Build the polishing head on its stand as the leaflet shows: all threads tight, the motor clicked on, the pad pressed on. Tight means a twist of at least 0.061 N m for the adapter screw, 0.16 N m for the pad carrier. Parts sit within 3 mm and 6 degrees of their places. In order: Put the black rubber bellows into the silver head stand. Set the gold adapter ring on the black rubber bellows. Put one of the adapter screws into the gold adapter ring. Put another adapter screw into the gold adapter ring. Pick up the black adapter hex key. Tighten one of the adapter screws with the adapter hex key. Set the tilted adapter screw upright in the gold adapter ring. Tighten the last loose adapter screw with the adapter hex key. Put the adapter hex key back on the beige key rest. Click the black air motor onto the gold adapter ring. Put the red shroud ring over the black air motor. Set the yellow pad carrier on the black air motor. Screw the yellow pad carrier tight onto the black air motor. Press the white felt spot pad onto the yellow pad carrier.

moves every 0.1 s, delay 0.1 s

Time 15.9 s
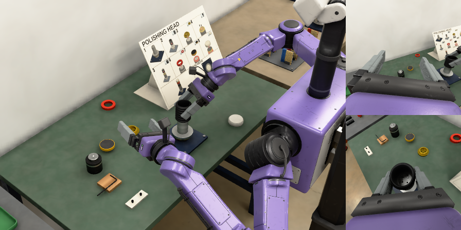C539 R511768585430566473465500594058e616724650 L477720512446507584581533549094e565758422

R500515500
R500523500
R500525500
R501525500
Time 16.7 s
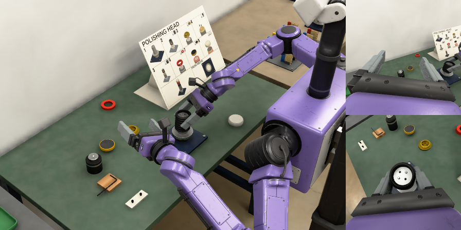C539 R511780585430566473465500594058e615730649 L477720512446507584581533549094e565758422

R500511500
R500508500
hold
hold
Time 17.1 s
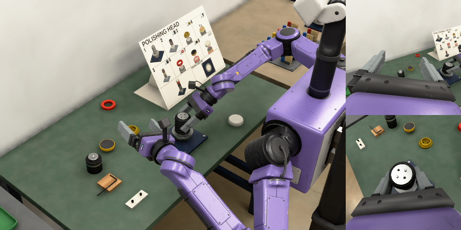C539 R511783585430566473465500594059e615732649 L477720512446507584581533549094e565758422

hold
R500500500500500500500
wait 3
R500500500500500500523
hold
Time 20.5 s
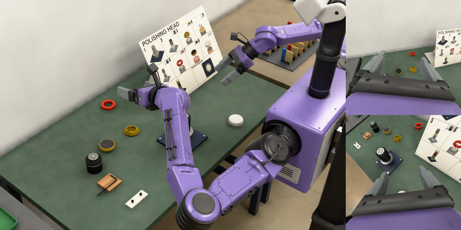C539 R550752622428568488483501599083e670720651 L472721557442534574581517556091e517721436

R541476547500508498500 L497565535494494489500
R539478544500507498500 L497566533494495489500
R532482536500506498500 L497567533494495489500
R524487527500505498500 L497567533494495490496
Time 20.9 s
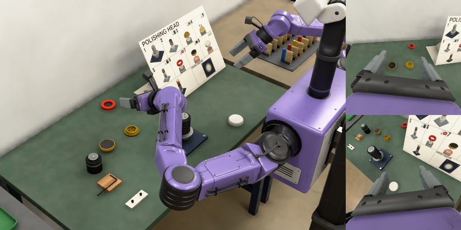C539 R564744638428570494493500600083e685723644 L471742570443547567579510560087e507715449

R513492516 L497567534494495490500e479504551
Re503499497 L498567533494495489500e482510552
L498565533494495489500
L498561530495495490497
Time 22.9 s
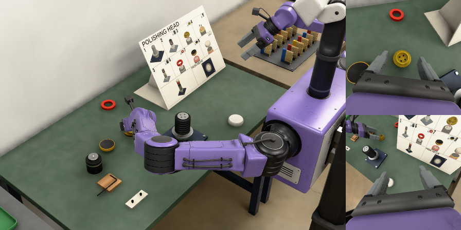C539 R570741645429571498497500600083e690724641 L465794596478568570595500531080e496722483

L496521512
L498514508
hold
hold
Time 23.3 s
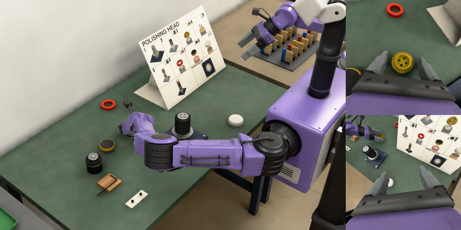C539 R570741645429571498497500600083e689724641 L465800600478568570595500530080e496725488

hold
L500500500500500500468
hold
hold
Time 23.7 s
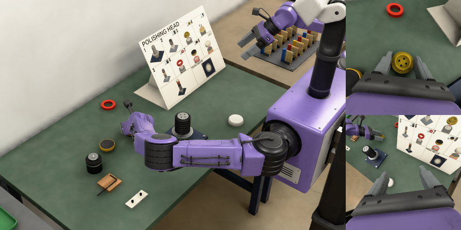C539 R570741645429571498497500600083e689724641 L465800600478568570595500530057e496726488

hold
L500498499
L500489499
L502478498500501500500
L510468494500505500500
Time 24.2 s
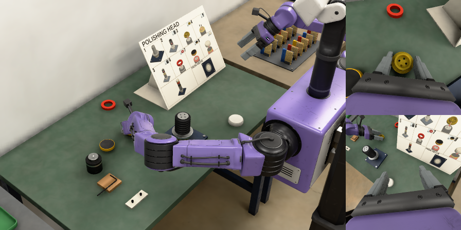C539 R570741645430571498497500600083e689724641 L464798600478568570595500531057e496725488

L520465489500510500500
L533464481500516500500
L544465474500522500500
L551465470500525500500
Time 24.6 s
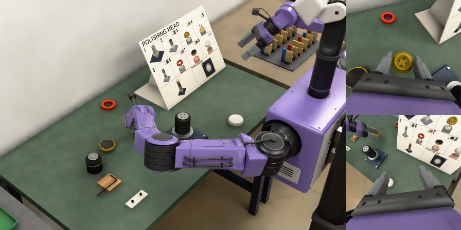C539 R570741645429571497497501600083e689724641 L471787595486568572598500519057e496719481

L554465468500527499500
L555464468500528499500
L555465467500528499500
L553466468500527499500
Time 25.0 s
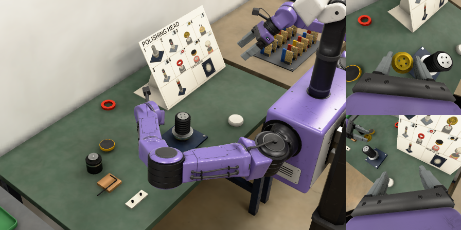C539 R570741645429571497497501600083e689724641 L491774583511568572599500485057e500718463

L549468470500525499500
L540474475500521499500
L530481481500516499500
L517489489
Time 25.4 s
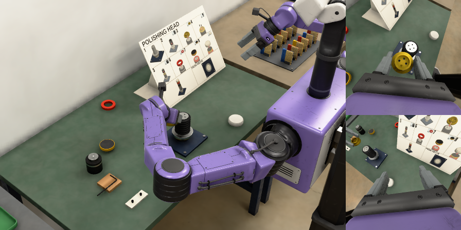C539 R570741645429571498497500600083e689724641 L504765575527568568593500463057e503718456

hold
L503499499500502500500
hold
hold
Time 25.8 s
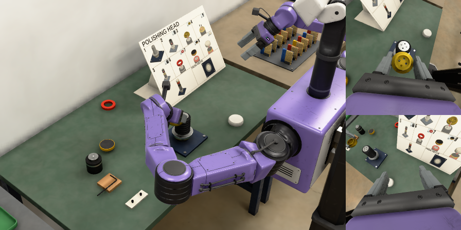C539 R570741645429571498497500600083e689724641 L508763573531568566591500458057e504718454

hold
L505501511
L510502524
L516504536
L518505540
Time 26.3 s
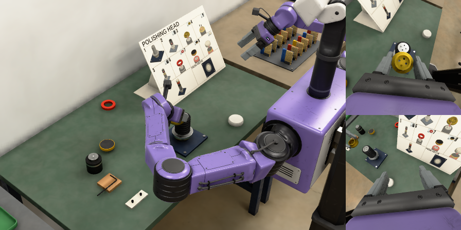C539 R570740645429571498497500600083e689724641 L509763576532568566590500457057e503717457

L516506533501499500500
L511507522
L505510510
L502512503
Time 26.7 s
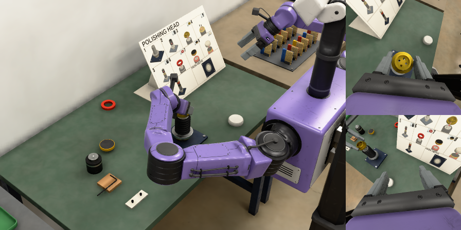C539 R570741645429571498497500600083e689724641 L515766588531568567591500458057e499716469

L500513501
L500512500
L500508500
hold
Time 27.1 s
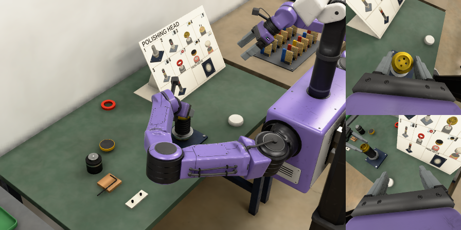C539 R570741645429571498497500600083e689724641 L515770589531567567591500458057e498717469

hold
L500501500500500500523
hold
hold
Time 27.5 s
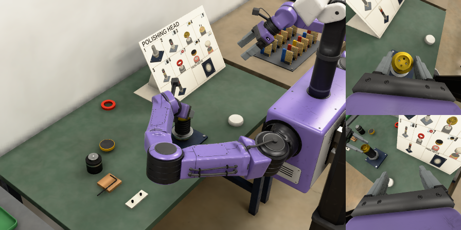C539 R570741645429571498497500600083e689724641 L515771589531567567591500458069e498717469

hold
L500498499
L497491494
L494481488
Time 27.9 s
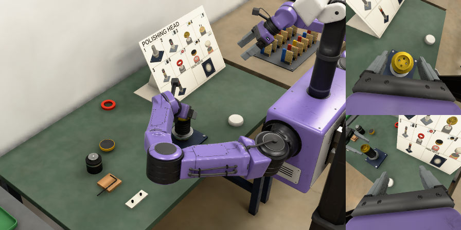C539 R570741645429571498497500600083e689724641 L515770588531567567591500458080e498717469

L491470480
L490463476
L490465477
L492472483
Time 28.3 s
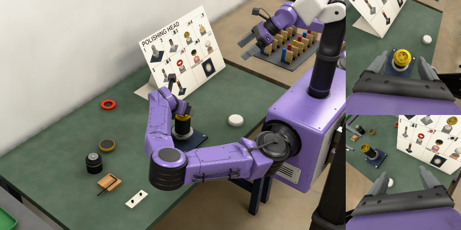C539 R570741645429571498497500600083e689724641 L511759581531567567591500458080e501715461

L495484490
hold
hold
hold
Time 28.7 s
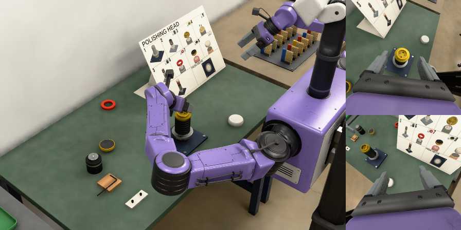C539 R570741645429571498497500600083e689724641 L510755579531567567591500458080e502715458

L495506491496497500496
L490512480492493500487
L482521466486487500500
L477527456483483500492
L473532449480481500500
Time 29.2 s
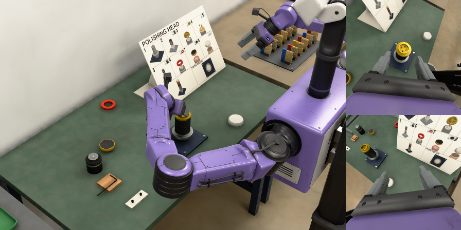C539 R570741645429571498497501600083e689724641 L507759573527572564593497464067e504715455

L471533446479480500491
L471534444478479500500
L471534444477479500492
L472534443477479500500
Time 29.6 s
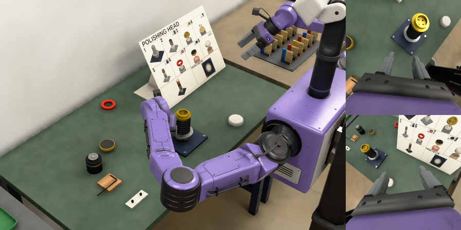C539 R570741645429571498497500600083e689724641 L498769556514585550599491488050e508717446

L472533443477479500491
L472532442477479500500
L473532442477479500492
L474531444478479500500
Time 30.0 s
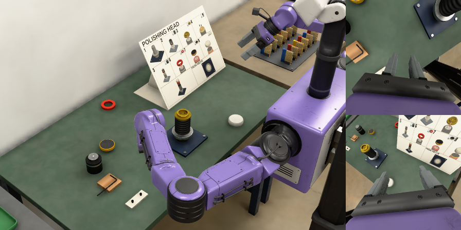C539 R570741645429571498497500600083e690724641 L487782534504596526598491518025e513721440

L476529448479481501497
L480523458483485501500
L486517469487489501500
L492509482
